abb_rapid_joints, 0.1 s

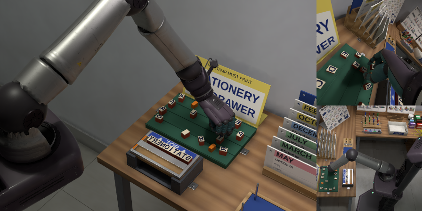R joints -6 67 -5 82 123 -39 -53, 610 -84 48, 0 0 -100, 25 -97 0, 16, tips 15 25 124, 16 69 126, 7 43 74, -10 40 66, -21 39 60. Torso joints 817. Base. Camera -167 -778 1087, 46 59 -67, 77 -63 -3
MoveAbsJ [-5.7,66.5,-4.7,81.6,123.5,-39.5,-53.2], vmax, fine, tool0;
g_MoveTo 15.5;
Set_thumb [15.1,25.4,124.4];
Set_index [15.7,68.5,125.9];
Set_middle [6.6,43.3,74.0];
Set_ring [-10.0,39.9,65.8];
Set_little [-21.5,38.7,59.9];
Set_torso [816.7];
Set_base [0.0,0.0,0.0];

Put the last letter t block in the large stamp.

MoveAbsJ [-5.6,67.7,-4.6,80.4,123.6,-39.9,-52.9], vmax, fine, tool0;
g_MoveTo 15.0;
Set_thumb [15.0,25.6,124.4];
Set_index [15.6,67.5,125.9];
Set_middle [6.6,43.7,73.6];
Set_ring [-10.0,39.9,65.7];
Set_little [-21.2,38.7,60.0];
Set_base [0.0,0.1,0.0];
